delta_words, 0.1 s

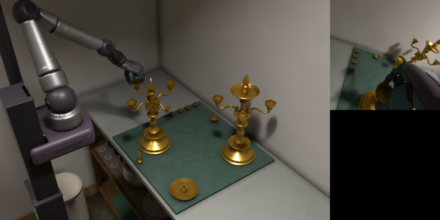R -161 933 1515, 4 100 5, 99 -5 13, 24, tips 14 19 124, 15 71 125, 6 45 64, -10 42 58, -22 41 52. Base. Camera 1258, -2 59 81, 100 3 0

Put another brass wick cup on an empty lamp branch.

R right 1 down 2 close 15t501507499i501493499m500500500r500499501l501499500 B500500500
